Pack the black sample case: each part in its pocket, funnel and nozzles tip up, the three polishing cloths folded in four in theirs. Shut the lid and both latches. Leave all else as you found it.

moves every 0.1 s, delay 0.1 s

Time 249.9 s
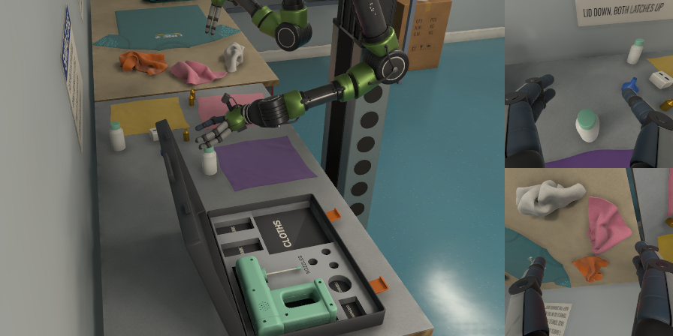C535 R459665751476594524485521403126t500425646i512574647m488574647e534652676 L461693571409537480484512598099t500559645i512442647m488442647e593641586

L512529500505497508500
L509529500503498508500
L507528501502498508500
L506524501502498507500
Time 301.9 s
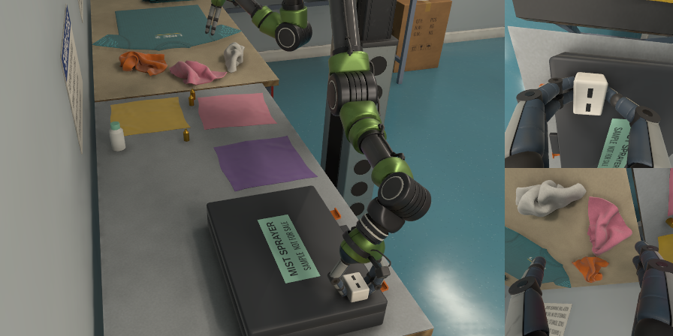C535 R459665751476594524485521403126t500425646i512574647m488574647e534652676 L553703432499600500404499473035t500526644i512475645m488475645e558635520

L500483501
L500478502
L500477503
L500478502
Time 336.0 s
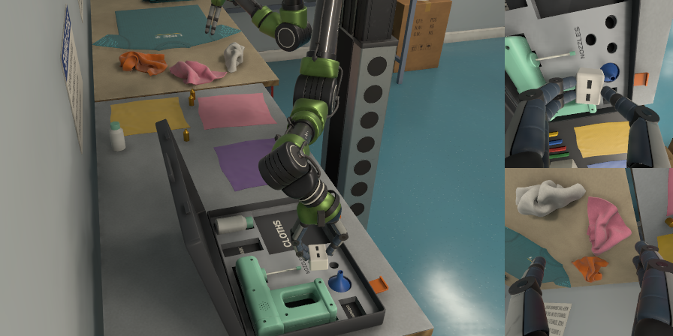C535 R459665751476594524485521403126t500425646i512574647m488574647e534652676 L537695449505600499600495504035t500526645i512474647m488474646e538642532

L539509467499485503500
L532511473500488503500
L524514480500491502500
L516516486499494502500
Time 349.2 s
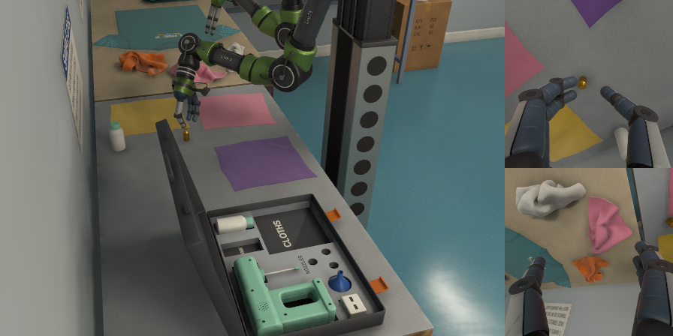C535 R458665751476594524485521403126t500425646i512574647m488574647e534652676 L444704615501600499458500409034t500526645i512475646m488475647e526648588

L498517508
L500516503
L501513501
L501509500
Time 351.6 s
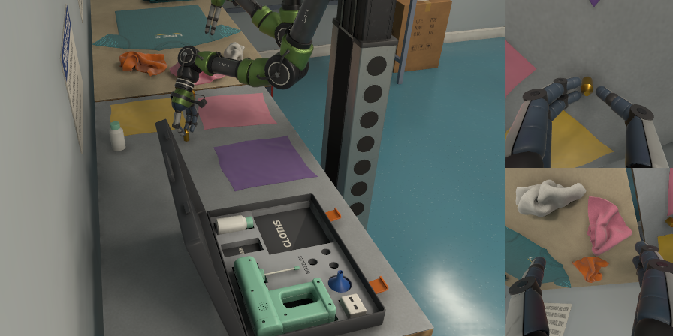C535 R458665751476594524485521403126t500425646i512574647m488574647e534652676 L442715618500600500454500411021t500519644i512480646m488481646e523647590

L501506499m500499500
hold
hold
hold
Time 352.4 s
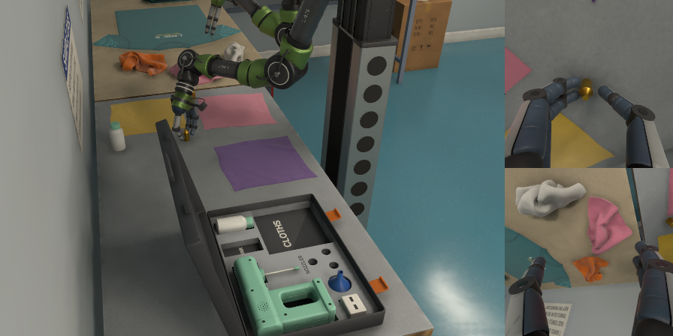C535 R458665751476594524485521403126t500425646i512574647m488574647e534652676 L442718618500600500454500411026t500522646i512479647m488479647e523647590

Lt500496500i500504500m500504500
Lt500495500i500505500m500505500
Lt500495500i500505500m500505500
Lt500495500i500505500m500505500
Lt500495500i500505500m500505500
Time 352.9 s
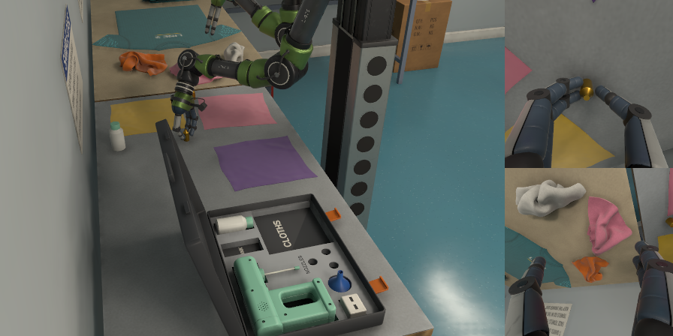C535 R458665751476594524485521403126t500425646i512574647m488574647e534652676 L442718618500600500454501411017t500517645i512484647m488484647e523647590

Lt500495500i500505500m500505500
Lt500499499i500501499m500501499
Lt500495498i500504498m500504498
Lt500491496i500507497m500507497
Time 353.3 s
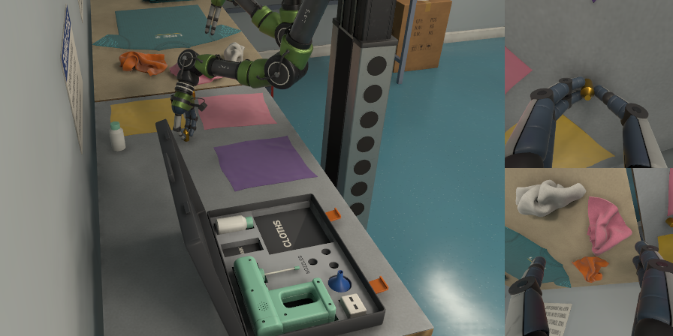C535 R458665751476594524485521403126t500425646i512574647m488574647e534652676 L442718618500600500454501411013t500515646i512486647m488485647e523647590

Lt500489496i500508497m500509497
Lt500490496
Li500508497m500509497
hold
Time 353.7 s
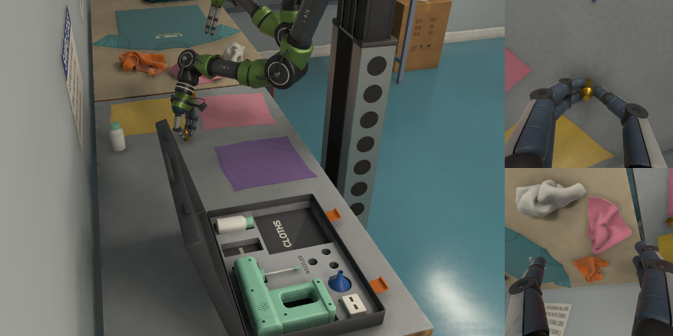C535 R458665751476594524485521403126t500425646i512574647m488574647e534652676 L442718618500600500454501411010t500513645i512487646m488486647e523647590

hold
L501498500
L501495500
L501491500
L501487499
L502483498
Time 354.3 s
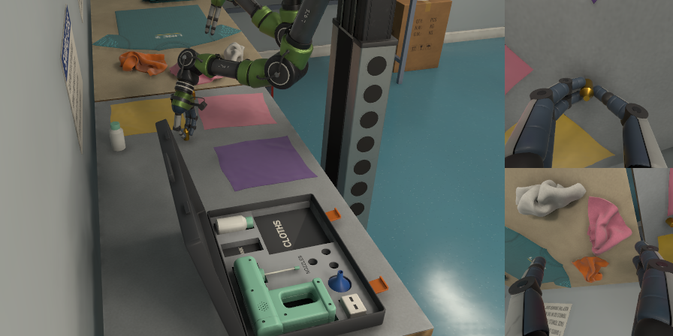C535 R458665751476594524485521403126t500425646i512574647m488574647e534652676 L442717618500600500454501411010t500513645i512487646m488486647e523647590

L503480495500499500500
L505478490500498500500
L508478483500496499500
L512481474500494499500
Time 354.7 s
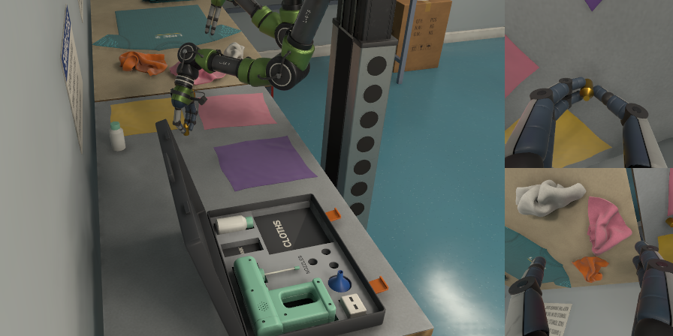C535 R458665751476594524485521403126t500425646i512574647m488574647e534652676 L442711617500600501455501411010t500513645i512487646m488486647e525648589

L516485465500492498500
L520490456500490497500
L523493449501488497500
L526496444501487497500
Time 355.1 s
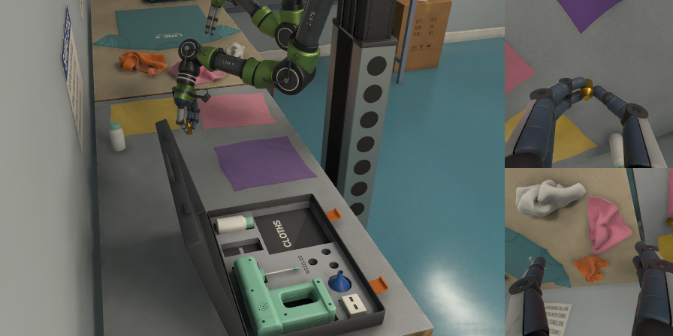C535 R458665751476594524485521403126t500425646i512574647m488574647e534652676 L447706607502600501462502408010t500513645i512487646m488486647e530650584

L528497441500487497500
L530497441500486497500
L531497441500486497500
L532497441500486497500
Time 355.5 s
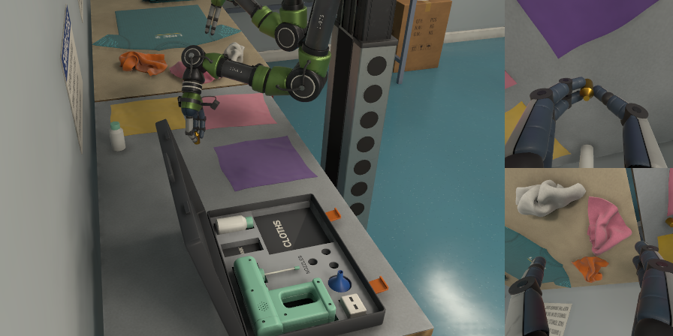C535 R458665751476594524485521403126t500425646i512574647m488574647e534652676 L455705589505600503476504403010t500513645i512487646m488486647e539652578

L532497441500486497500
L533496442500486498500
L533496442499486498500m500510496
L534495443499486498500
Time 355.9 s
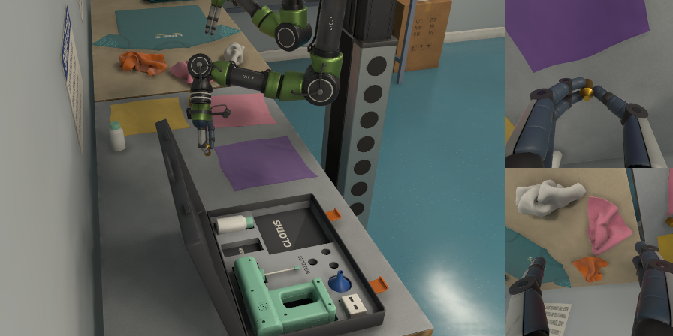C535 R458665751476594524485521403126t500425646i512574647m488574647e534652676 L465704570507600505491505401010t500513645i512487646m488486647e548653575

L535495443499486498500
L536495444499486499500
L536495444499486499500
L537495445498486499500
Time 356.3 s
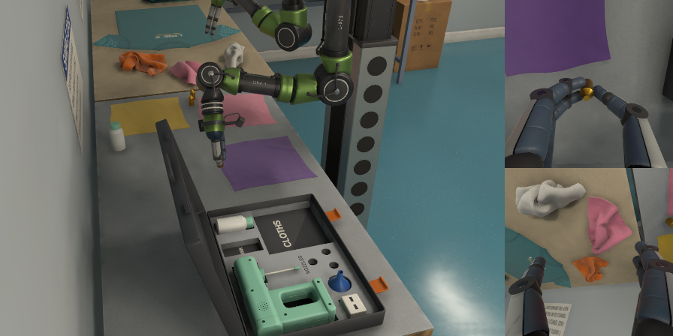C535 R458665751476594524485521403126t500425646i512574647m488574647e534652676 L476702552508599506507505400010t500513645i512487646m488486647e556652575

L537495445498486499500
L538495445498486499500
L539496445498486500500
L540496446498486500500
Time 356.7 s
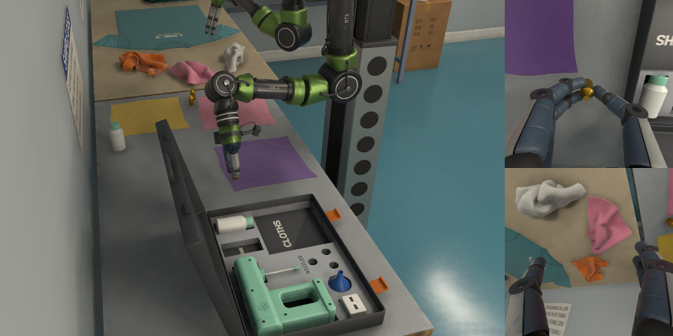C535 R459665751476594524485521403126t500425646i512574647m488574647e534652676 L488701535508599507523505403010t500513645i512487646m488486647e560652578

L541496447497486500500
L541497447497486500500
L541497448497487500500
L542498448497487500500
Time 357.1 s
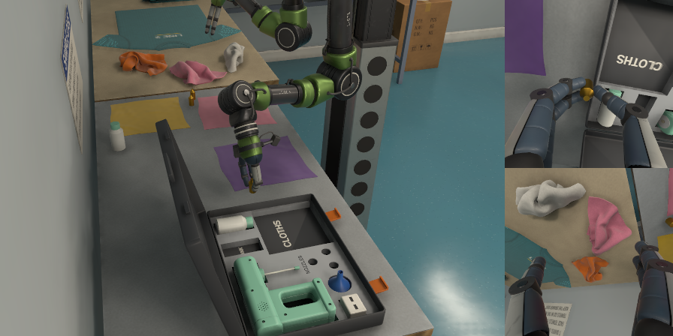C535 R459665751476594524485521403126t500425646i512574647m488574647e534652676 L501700518507600506538503407010t500513645i512487646m488486646e559652582

L543498448497487500500
L543498448497487501500
L544498449497487501500
L544498449497487501500
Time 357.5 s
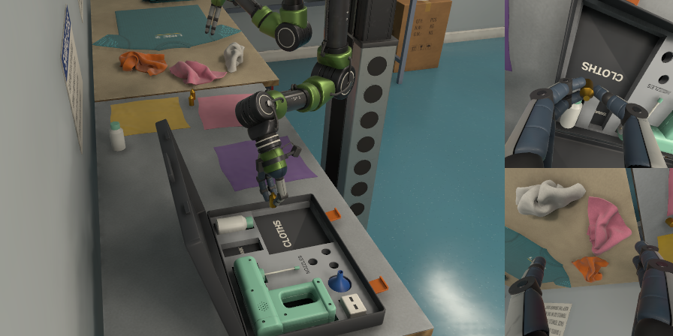C535 R459665751476594524485521403126t500425646i512574647m488574647e534652676 L514699502505600505551502414010t500513645i512487646m488486646e555652582

L545499450497487501500
L545499450497488501500
L545499451497488501500
L543500453497489502500
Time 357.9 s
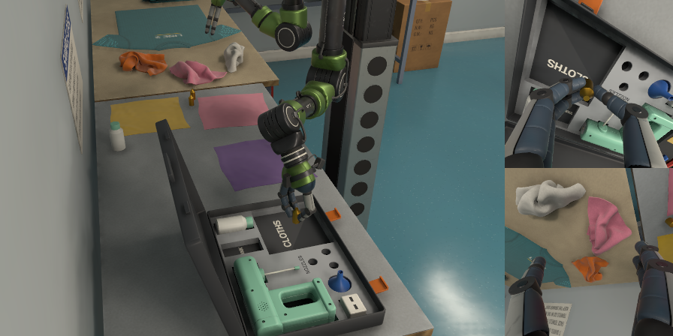C535 R459665751476594524485521403126t500425646i512574647m488574647e534652676 L528699486503600504562501422010t500513645i512487646m488486646e550653576

L540502456497490502500
L534505462498492501500
L529509469498493501500
L522512476
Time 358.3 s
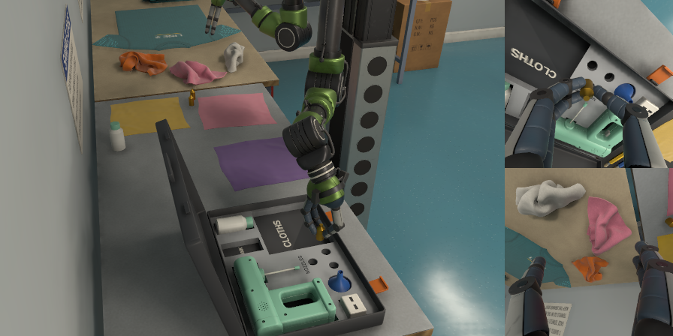C535 R459665751476594524485521403126t500425646i512574647m488574647e534652676 L541700472500600502571501429010t500513645i512487646m488486646e548652567

L516515483498497501500
L510517489499498500500
L506517493
L504515496
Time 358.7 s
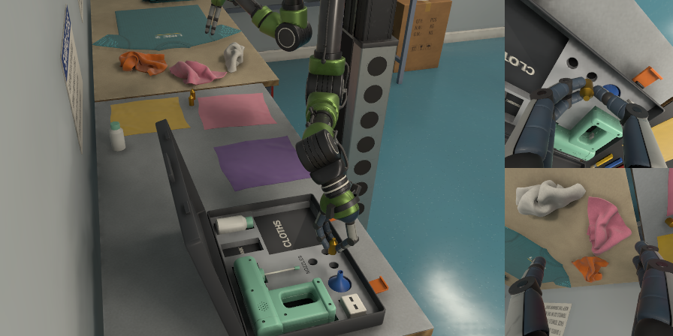C535 R459665751476594524485521403126t500425646i512574647m488574647e534652676 L547705465499600500574501433010t500513645i512487646m488486646e548652562

L503513497
L502510498
L501506499
hold
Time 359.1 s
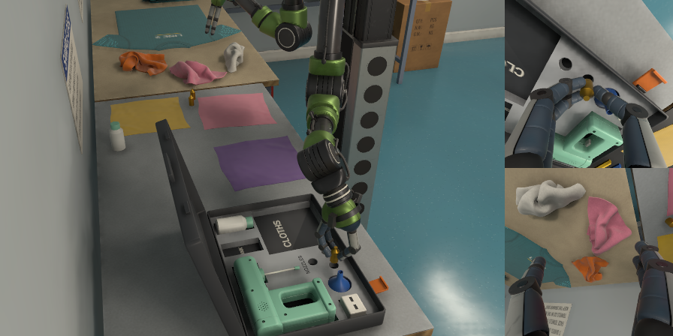C535 R459665751476594524485521403126t500425646i512574647m488574647e534652676 L548709464500600500574500433010t500513645i512487646m488486646e548652561

L501501500
hold
hold
hold
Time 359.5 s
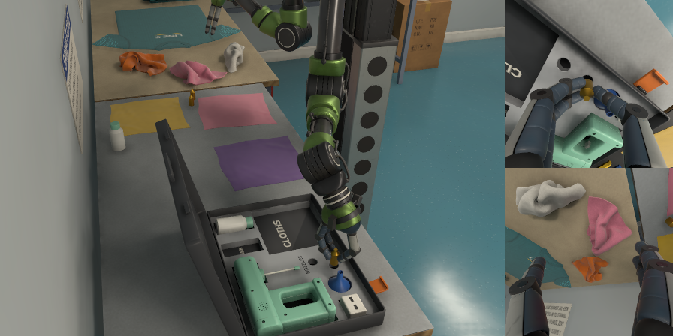C535 R459665751476594524485521403126t500425646i512574647m488574647e534652676 L548710464500600500574500433010t500513645i512487646m488486646e548652561

hold
L500499501
L500499502
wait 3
L500500501
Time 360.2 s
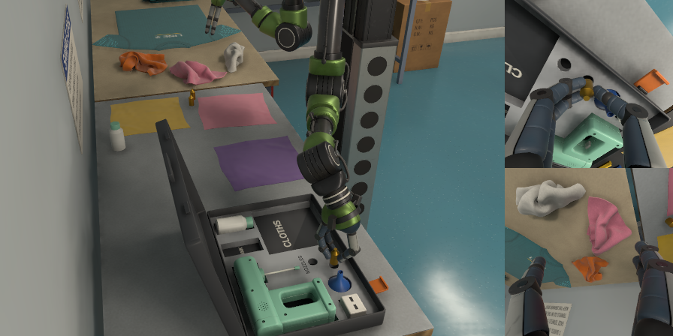C535 R459665751476594524485521403126t500425646i512574647m488574647e534652676 L548710464500600500574500433010t500513645i512487646m488486646e548652561

L500501501
L500503501
L501504501
L501506500
L501506500
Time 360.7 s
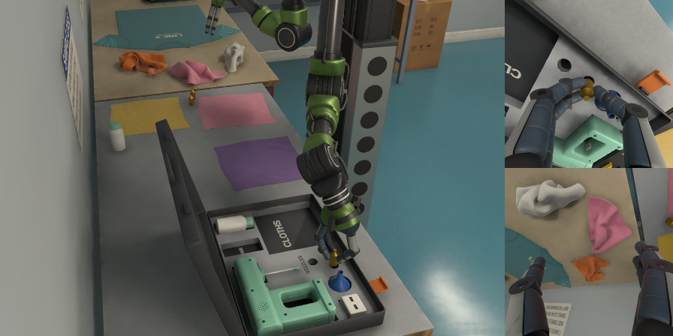C535 R459665751476594524485521403126t500425646i512574647m488574647e534652676 L548711464500600500574500433010t500513645i512487646m488486646e548652561

L500507500
L500507500
L500507501
L501506501
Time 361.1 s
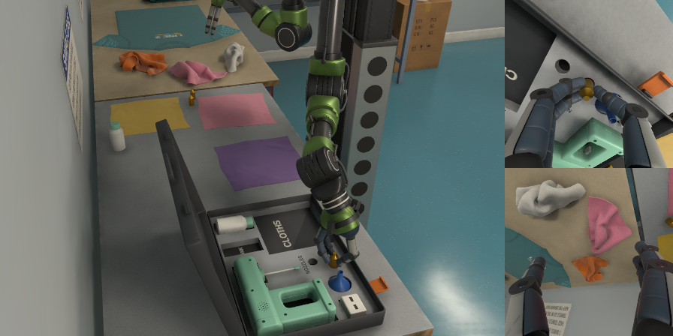C535 R459665751476594524485521403126t500425646i512574647m488574647e534652676 L548714464500600500574500433010t500513645i512487646m488486646e548652561

L501505501
hold
L501502500t500492497m500511496
hold
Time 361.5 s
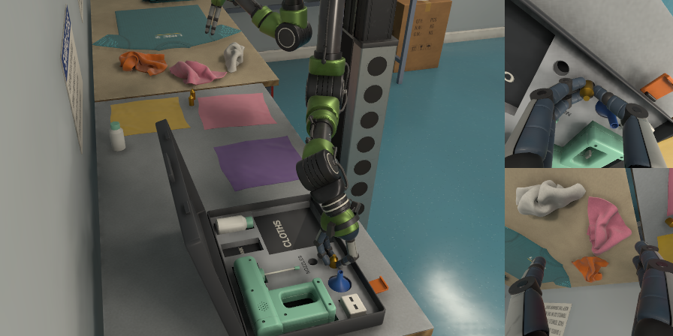C535 R459665751476594524485521403126t500425646i512574647m488574647e534652676 L548715464500600500574500433010t500513645i512487646m488486646e548652561

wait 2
Lt500496499i500504499m500505498
Lt500499500i500500501m500500501
Lt500501500i500498500m500498500
Lt500503500i500497500m500497500
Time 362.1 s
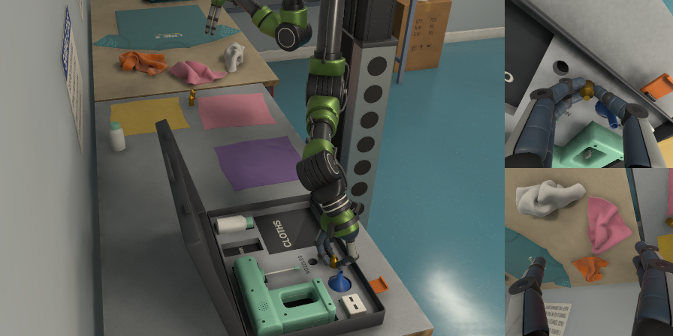C535 R459665751476594524485521403126t500425646i512574647m488574647e534652676 L548716464500600500574500433011t500514645i512487647m488486647e548652561

Lt500504499i500496499m500496499
Lt500504500i500496500m500496500
Li500496500m500496500
Lt500503500i500498500
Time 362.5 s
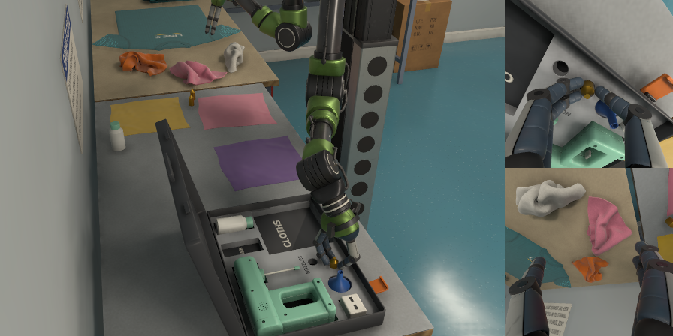C535 R459665751476594524485521403126t500425646i512574647m488574647e534652676 L548716464500600500574500433018t500518645i512483646m488482646e548652561

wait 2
Lt500500501
Lt500499500
Li500502500m500502500
Lt500501500i500499500m500501500
Lt500501501
L500499501t500507501i500494501m500494501
L500497501t500508501
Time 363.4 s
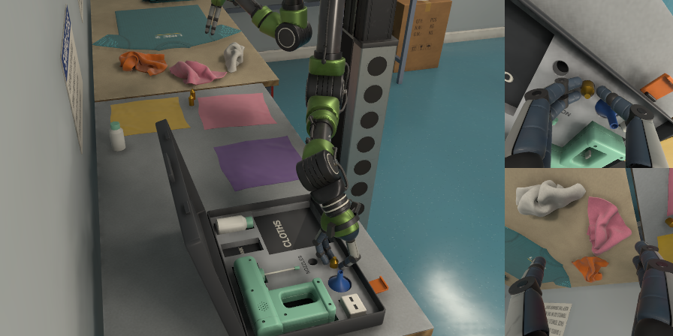C535 R459665751476594524485521403126t500425646i512574647m488574647e534652676 L548716464500600500574500433022t500520645i512481646m488481646e548652561

L501494500i500496500m500496500
L501489500t500503500
L500484503500501500500t500499500
L498480507500502499500
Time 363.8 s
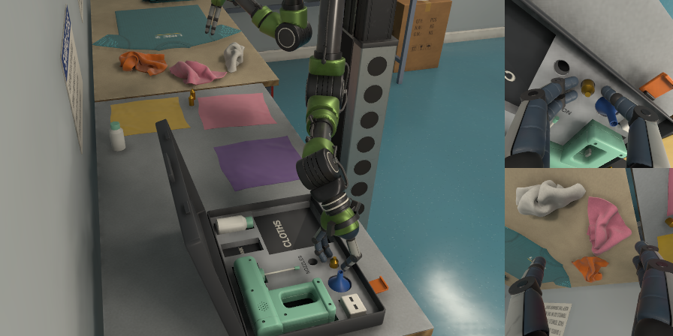C535 R459665751476594524485521403126t500425646i512574647m488574647e534652676 L548714464500600500574500433034t500527646i512477647m488476647e548652561

L494477514501504499500
L491476521502507498500
L486477530503510497500
L480479538504513496500
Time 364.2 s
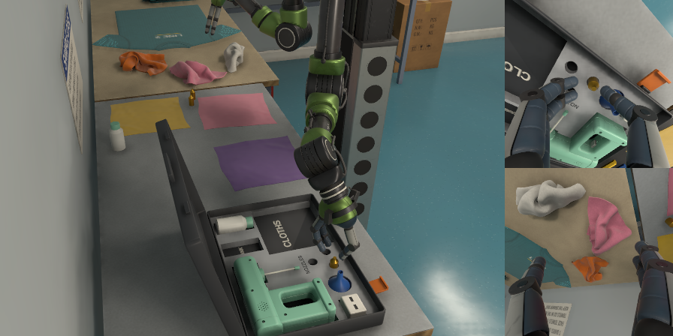C535 R459665751476594524485521403126t500425646i512574647m488574647e534652676 L546707468501600501572500430032t500526646i512476646m488476646e548652564

L474483546505515495500
L469488551506517495500
L465492553506518496500
L463495554506518496500
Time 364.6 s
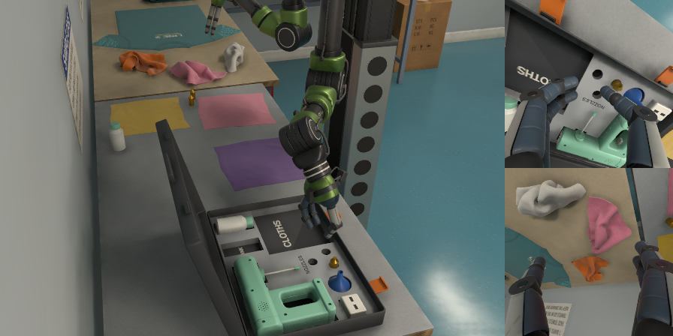C535 R459665751476594524485521403126t500425646i512574647m488574647e534652676 L538702481507600505560500420032t500526646i512476646m488476646e550653574

L461497554506519497500
L459499554506519497500
L459501553505519498500
L458502553505519499500
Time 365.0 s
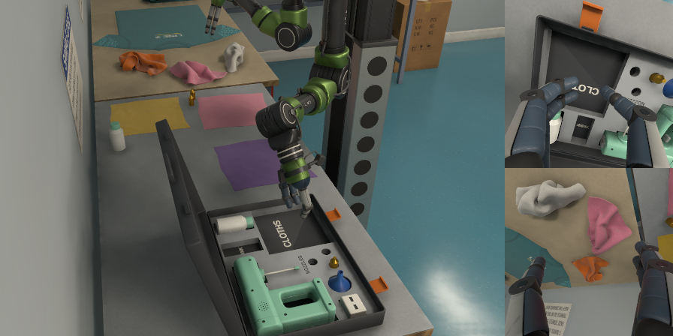C535 R459665751476594524485521403126t500425646i512574647m488574647e534652676 L526700498513599509542502409032t500526646i512476646m488476646e555652583

L459503554505520499500
L459504554505520499500
L460504555505520500500
L461504555505520500500
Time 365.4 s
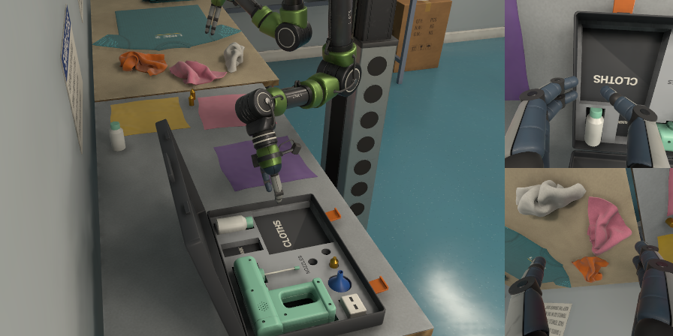C535 R459665751476594524485521403126t500425646i512574647m488574647e534652676 L512701515517598510522506403032t500526646i512476646m488476646e561651585

L462504556505520501500
L463504557505520501500
L464504558504520501500
L465504559504520501500
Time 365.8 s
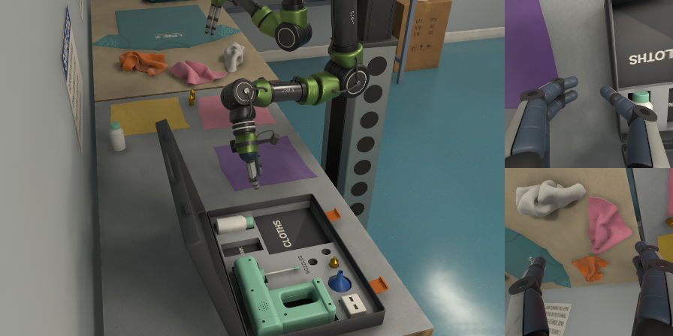C535 R459665751476594524485521403126t500425646i512574647m488574647e534652676 L499702532520598510500510401032t500526646i512476646m488476646e566651582

L466504560504520502500
L467504560504520502500
L469503561504519502500
L469503561503519502500
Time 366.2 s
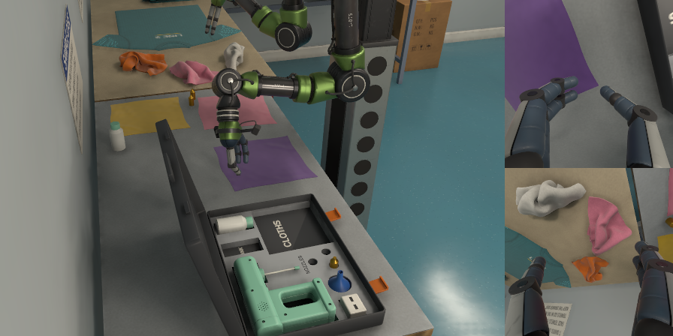C535 R459665751476594524485521403126t500425646i512574647m488574647e534652676 L488703550521597508477513403032t500526646i512476646m488476646e565651577

L470502562503519503500
L471502562503519503500
L472502563503519503500
L473501563503519503500
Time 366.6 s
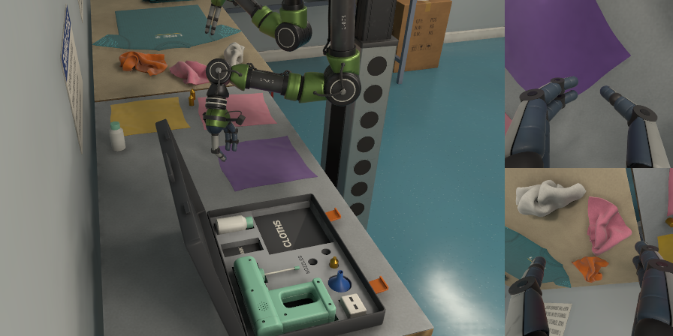C535 R458665751476594524485521403126t500425646i512574647m488574647e534652676 L478704570521598506457514411032t500526646i512476646m488476646e560652573

L474501564503519503500
L475500564503519503500
L475499565503519503500
L476499565502519503500
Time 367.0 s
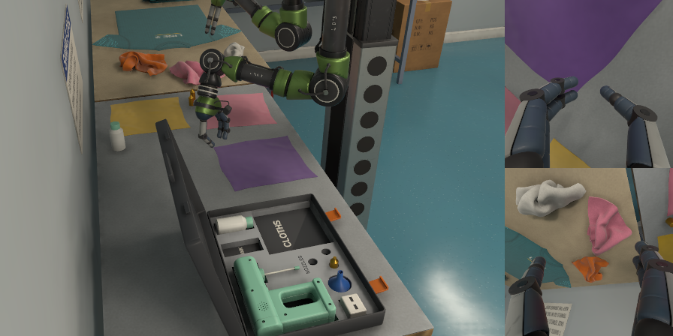C535 R458665751476594524485521403126t500425646i512574647m488574647e534652676 L469705589519598504439515422032t500526646i512476646m488476646e551653574

L477498565502518503500
L479498565502518504500
L480497565502518504500
L481497565502518504500
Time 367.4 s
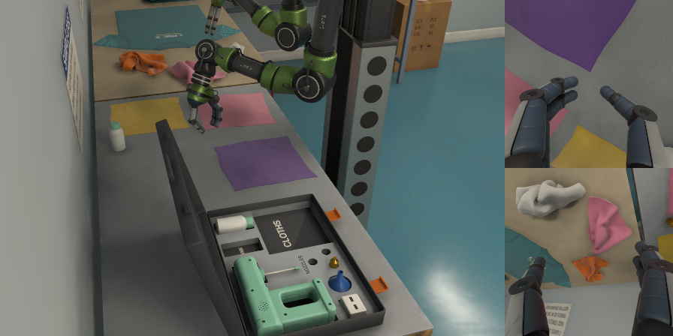C535 R458665751476594524485521403126t500425646i512574647m488574647e534652676 L461705610516599501424514436032t500526646i512476646m488476646e541652579

L481496565502518504500
L482495565502517504500
L482495565502517504500
L483494565502518504500
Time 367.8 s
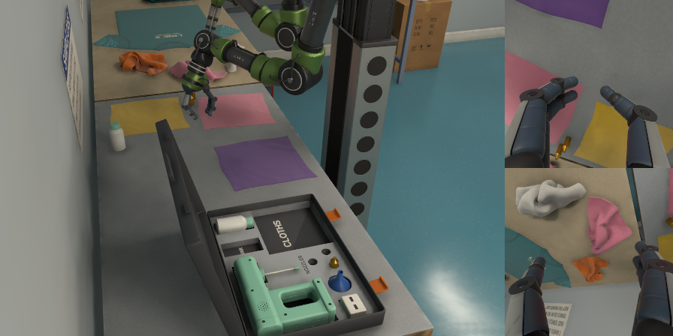C535 R458665751476594524485521403126t500425646i512574647m488574647e534652676 L454704631513599500412511453032t500526646i512476646m488476646e532650587

L484494565502518504500
L485493565502518504500
L486492565502518504500
L487491565502518505500
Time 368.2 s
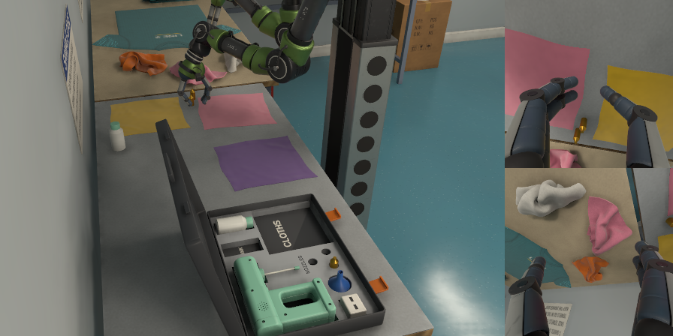C535 R458665751476594524485521403126t500425646i512574647m488574647e534652676 L448702651509600499405508471032t500526646i512476646m488476646e524646598

L488491563502517505500
L489491559502516505500
L491492552501514504500
L493492544501512503500
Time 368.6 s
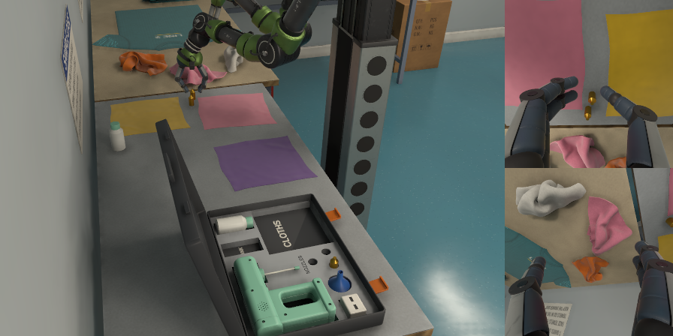C535 R458665751476594524485521403126t500425646i512574647m488574647e534652676 L443700672504600499401504490032t500526646i512476646m488476646e517639610

L495494534501510503500
L497495524502507502500
L498496514
L499497507501502501500
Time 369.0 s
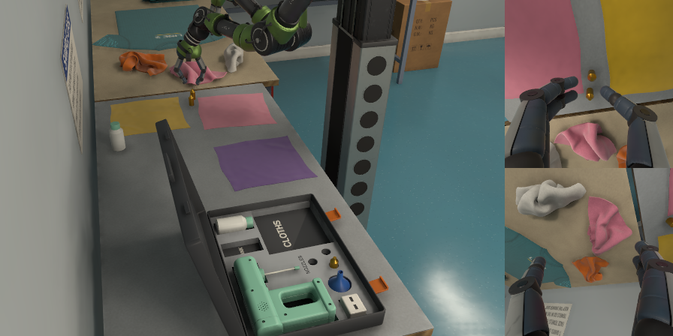C535 R458665751476594524485521403126t500425646i512574647m488574647e534652676 L441698684501600499400501502032t500526646i512476646m488476646e513633618

hold
hold
hold
hold
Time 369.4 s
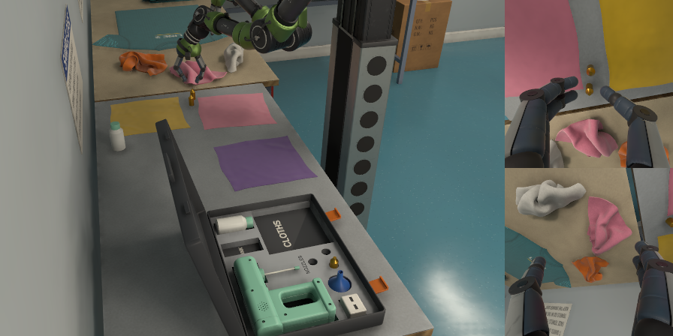C535 R458665751476594524485521403126t500425646i512574647m488574647e534652676 L440698686500600500400500504032t500526646i512476646m488476646e513633619

hold
hold
L502499498
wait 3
L501500499
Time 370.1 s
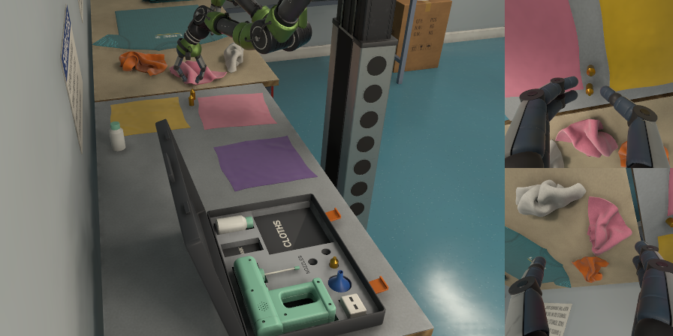C535 R458665751476594524485521403126t500425646i512574647m488574647e534652676 L440698686500600500400500504032t500526646i512476646m488476646e513633619

R501504499e500505500 L501505499e499505500
R501512499e500514500 L501513499e499513500
R502522499e501522499 L501522499e499521500
R501529499e501526499 L501529499e499526501
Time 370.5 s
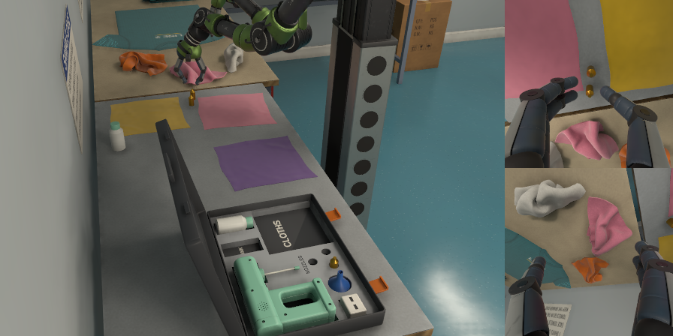C535 R458667751476594524485521403126t500425646i512574647m488574647e534653676 L440700686500600500400500504032t500526646i512476646m488476646e513634619

R501532499e502528499 L501531499e499527501
R501529499e501528500 L501529499e499527501
R502522499e498528501 L501522499e500528500
hold
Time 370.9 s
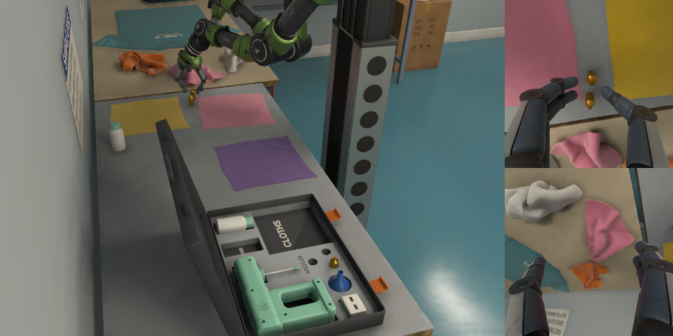C535 R458677751476594524485521403126t500425646i512574647m488574647e534662676 L440710686500600500400500504032t500526646i512476646m488476646e513643619

hold
hold
R501500500
hold
hold
